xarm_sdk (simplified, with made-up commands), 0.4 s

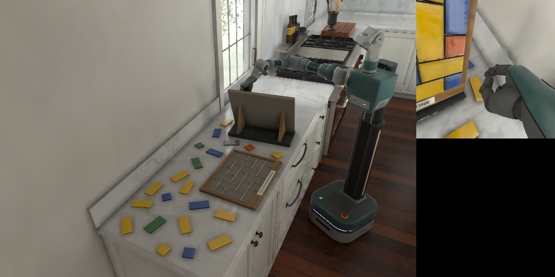R 571 -468 178, 10 13 -99, 95 -31 5, 0, tips 33 78 94, 29 110 121, 5 41 64, -10 37 59, -22 38 55. Base. Camera 1672 1039 1110, -39 -74 -55, -86 50 -6
arm.set_servo_cartesian([571.1, -468.1, 178.3, 176.9, -9.0, 72.3])
arm.set_gripper_position(0)
arm.move_thumb(33.1, 78.0, 94.3)
arm.move_index(29.1, 110.0, 121.2)
arm.move_middle(5.5, 40.6, 63.7)
arm.move_ring(-9.8, 37.5, 59.1)
arm.move_little(-21.7, 37.5, 54.9)
base.move(0.0, 0.0, 0.0)

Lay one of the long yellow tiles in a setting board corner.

arm.set_servo_cartesian([614.6, -520.9, 115.8, 175.7, -11.1, 70.4])
arm.move_thumb(33.4, 77.9, 94.4)
arm.move_index(29.2, 109.5, 121.2)
arm.move_middle(5.5, 40.6, 63.6)
arm.move_ring(-9.8, 37.7, 59.1)
arm.move_little(-21.5, 37.6, 54.9)
base.move(0.1, -0.1, 0.0)
